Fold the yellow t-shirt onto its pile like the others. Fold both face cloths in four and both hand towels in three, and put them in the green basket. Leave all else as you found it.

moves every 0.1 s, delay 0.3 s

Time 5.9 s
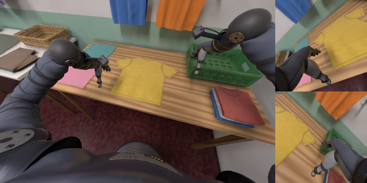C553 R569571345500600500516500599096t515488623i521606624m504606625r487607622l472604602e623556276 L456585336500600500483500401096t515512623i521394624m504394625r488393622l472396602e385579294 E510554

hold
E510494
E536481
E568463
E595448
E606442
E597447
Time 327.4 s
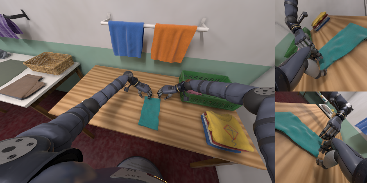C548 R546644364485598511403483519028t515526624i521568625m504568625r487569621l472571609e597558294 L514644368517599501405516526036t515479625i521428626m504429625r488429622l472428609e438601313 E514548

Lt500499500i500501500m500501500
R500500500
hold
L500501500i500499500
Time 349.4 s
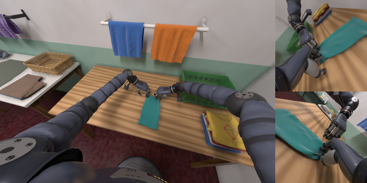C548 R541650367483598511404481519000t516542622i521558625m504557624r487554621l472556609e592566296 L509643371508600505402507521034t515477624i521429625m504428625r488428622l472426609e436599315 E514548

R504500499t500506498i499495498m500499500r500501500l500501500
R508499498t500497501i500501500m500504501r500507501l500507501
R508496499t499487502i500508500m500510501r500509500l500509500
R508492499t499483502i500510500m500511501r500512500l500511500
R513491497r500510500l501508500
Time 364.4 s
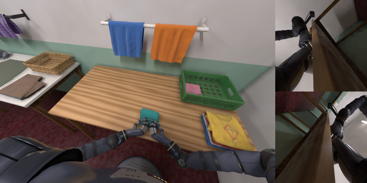C548 R529645312496496600400500496001t517542622i521560625m505557624r487554622l472556609e617595257 L508646317542497591409499542003t517458622i521439625m504441624r488444622l472443609e399618250 E514548

R501502499 L499501499
R503503498 L497503498i500508498
R506502497t499502499i500495498m500501500r500503500l500503500 L493503499t499499500i500505499m501500500r500498500l500497500
R509501497t498492502i500501500m499506501r500509500l500507500 L490501501t498508502i500499500m501496501r500492500l500493500
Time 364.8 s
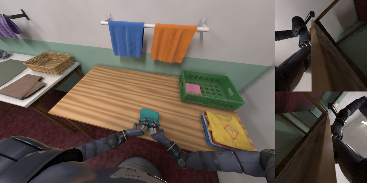C548 R529646312496496600400501496001t517542622i521560625m505557624r487554622l472556609e617595257 L508646317542497591409499542003t517458622i521439625m504441624r488444622l472443609e399618250 E514548

R508501498t498485503i500504500m499508501r500508499l500509500 L492500502t498515503i500496500m500493501r500491500l500490500
Ri500507501m500507501r500509500l500508500 Lt498515502i500494500m500494500r500491500
Rr500506500l500507500 Lt499509501l500494500
Ri500502500
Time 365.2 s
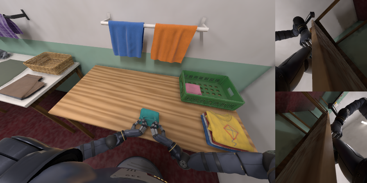C548 R532646311496496600400501496012t515536623i521562625m504563625r487561621l472562609e619594255 L505646317542497591409499542013t515465623i521437626m504437625r488438622l472437609e396616251 E514548

hold
Li500501500
L500500499t500499500
R500499497 L499500497
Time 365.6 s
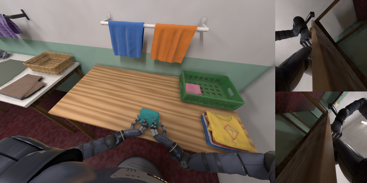C548 R532646311496496600400501496024t515527625i521567626m504566626r487567622l472569609e619594255 L505646317542497591409499542026t515474624i521433626m504433625r488433622l472431609e396616250 E514548

R500499494 L498499494
R499499490 L497498491
R499499487 L496498488
R499499486 L495499487
R499498487 L495499487
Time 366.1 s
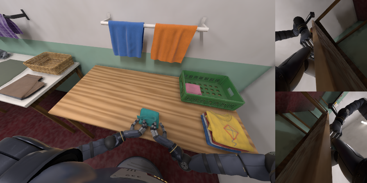C548 R532646308496496600400501496024t515527625i521567626m504566626r487567622l472569609e619595254 L505646314542497591409499542024t515473624i521434626m504433625r488433622l472431609e395616248 E514548

R499499490 L496499490
R499499493 L497499493
hold
hold
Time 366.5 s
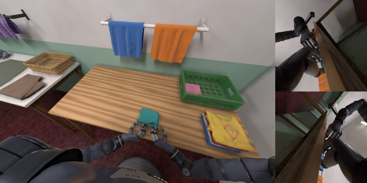C548 R531645303496496600400501496024t515527625i521567626m504566626r487567622l472569609e620595251 L503645309542497591409499542024t515473624i521434626m504433625r488433622l472431609e393614244 E514548

hold
R500498492t500497500i500503500m500503500r500503500l500503500 L497499492t500503500i500497500m500497500r500497500l500497500
R501497484500500501500 L494496485t500504500i500496500m500496500r500496500l500496500e494493491
R502496481500501506500t500495500i500504500m500505500r500505500l500505500 L494491490496498501500t500505500i500495500m500495500r500496500l500496500e493492489
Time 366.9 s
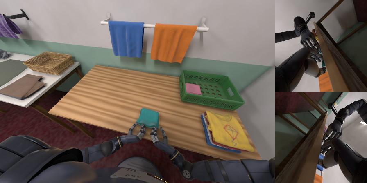C548 R531645302496496600400501496024t515527625i521567626m504566626r487567622l472569609e620595251 L502645308542497591409499542024t515473624i521434626m504433625r488433622l472431609e393614244 E514548

R503496483500502512500t500497500i500502500m500502500r500502500l500502500 L496487499491497502500r500497500l500497500e496494487
R505497488500502515500t500495500i500504500m500504500r500504500l500504500 L497485505489498503500t501504500i500497500m500497500r500497500l500496500e498496485
R507497490500502516500t500497500i500502500m500502500r500502500l500502500 L498483507488498504500i500497500m500497500r500497500e502499484
R507497491501503516500t500496500i500504500m500504500r500504500l500504500 L499483509488497504500t500504500i500496500m500497500r500496500l500497500
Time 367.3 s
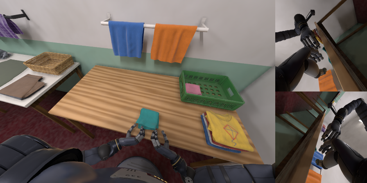C548 R532644295498496600400491497033t515523625i521571626m504571626r487572622l472574609e621597248 L500642305540504592408501540034t514478624i521429626m504428625r488428622l472426609e391611239 E514548

R507498491501503515500 L499483509488497503500t500503500m500497500l500497500
R507498492500503515500t500496500i500504500m500504500r500504500l500504500 L500486510489497503500t500504500i500497500m500497500r500497500l500497500
R507499492500503515500r500502500 L501490511488497504500i500497500m500497500r500497500l500497500
R507500492500503515500t500496500i500503500m500503500r500503500l500503500 L502493511487498504500t500503500i500497500m500497500r500497500l500497500
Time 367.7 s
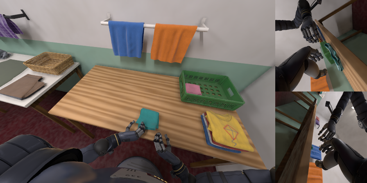C548 R536643291502496600405468501041t515519625i521575626m504575626r487575622l472577609e620599245 L499635308536523590407503536042t515482624i521424626m504425625r488424622l472422609e394612231 E514548

R507500491500503515500 L504495511486499504500t500503500i500497500m500497500r500497500l500497500
R507501491501503514500t500497500i500503500m500503500r500503500l500503500 L506496512485499505500t500503500i500497500m500497500r500497500l500497500
R507502491501502514500t500497500i500503500m500503500r500503500l500503500 L507497512485499505500t500503500i500497500m500497500r500497500l500497500
R507503491500502514500t500497500i500503500m500503500r500503500l500503500e494510489 L509497513485499505500t500503500i500497500m500497500r500497500l500497500e532520523
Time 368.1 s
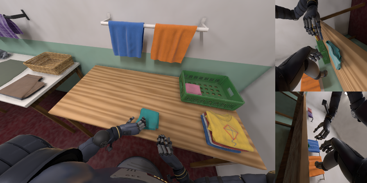C548 R539642287507498600416446505048t515515625i521578626m504578626r487579622l472581610e618603242 L500633313531542585406504533049t515485624i521421626m504421625r488421622l472418609e403619230 E514548

R507503491500503514500t500497500i500503500m500503500r500503500l500503500e495510484 L511497513485498506500t500504500i500497500m500497500r500497500l500497500e534519528
R507503490500503514500i500503500r500503500e494510486 L512497513485498506500i500497500m500497500r500497500e531516535
R507504491500503514500t500497500i500503500m500503500r500503500l501503500e493510487 L512498513484499505500t500504500i500497500m500497500r500496500l500497500e529512538
R507504493500503514500e493509484 L512498513484499505500i500497500m500497500e529508538
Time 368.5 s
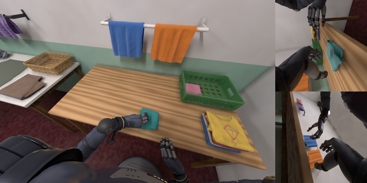C548 R542644283511500599430429508055t515512625i521582626m504582626r487582622l472585610e616607237 L503632318526563573405504530056t515489624i521417626m504417625r488417622l472414609e416627241 E514548

R506504493500502514500t501497500i500503500m500503500r500503500l500502500e493509483 L512498513485499505500t500503500i500497500m500496500r500497500l500497499e528505537
R506504493500502514500e492509483 L512498512485499505500e527502536
R506504494500503514500t500497500i500502500m500502500r500503500l500501500e492509483 L512498510485499505500t500502500i500498500r500498500e525499535
R506504495500503515500e491509483 L511499509486500505500l500497499e517495536
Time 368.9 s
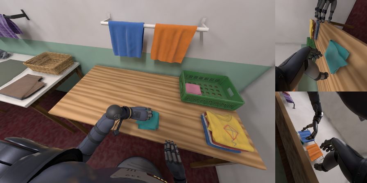C548 R546645279514503599447416510061t515509625i521585626m504585626r487585622l473588609e613611230 L508632323519580557404504527064t515493624i521414626m504413625r487413622l472411609e429631257 E514548

R506505495501503516500i500502500m500502500l500502499e490509484 L511501509486500505500e509491537
R506507495500503515500e489508484 L512502509486500504500t500501500e506488536
R505508496500503515500t500498500i500502500m500502500r500501500e489508484 L512504508486500504500t500501500i500499500m500499500r500499500l500497499e507488532
R505508496500503516500e488508484 L511507508486501504500e511490526
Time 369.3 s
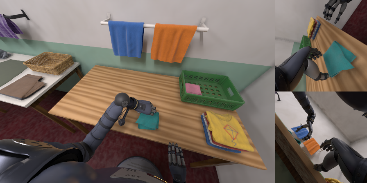C548 R549647277517507598469406512066t515506625i521587626m504587626r487588622l473589609e609615223 L513632327512592537403502526068t515494624i521412626m504412625r487411622l473411609e436629274 E514548

R505508497500503515500i500501500m500502500r500502500l499504499e488507485 L510509507486501504500t500501500e510490523
R503509500500502513500e487507486 L509512506487500504500e504489522
R502509502500502511500e488507488 L506515506489500504500e500490518
R501507505500501507500e491505493 L503516504492500502500e500495509
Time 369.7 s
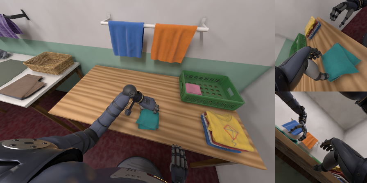C548 R551651275519512598492401513069t515505625i521589626m504589626r487589622l473588610e604618216 L518635330506598516404502526069t515495624i521411626m504411625r487410622l473409609e440624286 E514548

R501504508e495502497 L501515502496500500500
R501502505 L500510501499500500500
hold
hold
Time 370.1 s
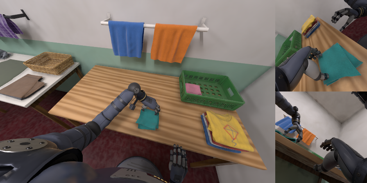C548 R552655278519514597503401513070t515505625i521589626m504590626r487590622l472591609e600620212 L520642331503600504403502526069t515496624i521411626m504411625r487410622l473409609e440621291 E514548

hold
R500501501t500498500i500502500m500501500r500502500l500502499 L500502500t500501500i500499500m500499500r500499500
R500502501t500494500i500505500m500505500r500505500l500505498e497501495 L500505500l500499499
R500503501500501499500i500505500e495502492 L500508500499500500500
R499504501t500495500i500504500m500504500r500504500l500505498e495502493 L500510499
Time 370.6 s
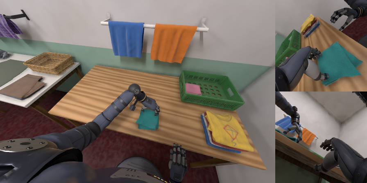C548 R552655278519514597503401513070t515504625i521589626m504590626r487590622l472591608e600621212 L520643331502600504403501526070t515496624i521411626m504411625r487410622l473409609e440622291 E514548

R499504501e496502495 L500508499l499497499
Re497501495 L500505500
R500501500 L500503500
hold
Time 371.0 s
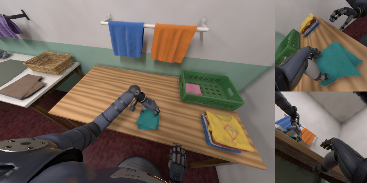C548 R552656279520514597502401513082t515498625i521595626m504595626r487596622l472596606e598621210 L520647331502600503403502526071t515496624i521410626m504410625r487410622l474411609e440622290 E514548

Lt501501500
hold
Li499499500
hold
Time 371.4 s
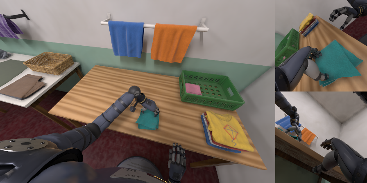C548 R552657279520514597502401513083t515497625i521595626m504595626r487596622l472597606e597622209 L520648331502600503404502526072t515497624i521409626m504409625r487410622l473409609e440622289 E514548

L499501500m500499501
hold
L501501500i500500499
L509501498
L518501495
L529501491m500499499
R501500500 L536500487
L537500484i501499500
